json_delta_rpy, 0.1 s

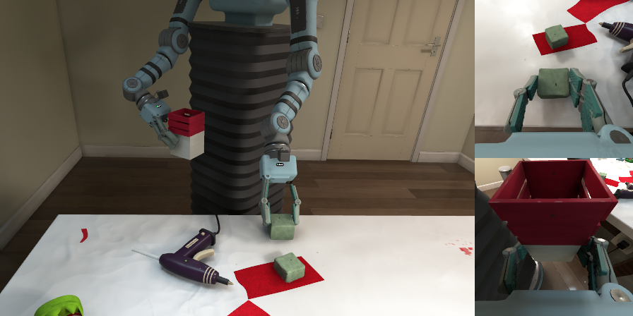R 351 44 94, -18 83 -53, 98 21 0, 77. L 420 477 41, 49 51 -71, 72 -70 0, 55. Camera 987 814 485, -69 -59 -42, -66 75 5

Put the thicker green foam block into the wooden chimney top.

{"right": {"grip": 0.55}, "left": {"position": {"x": -0.8, "y": 0.5, "z": 8.0}, "grip": 0.45}}
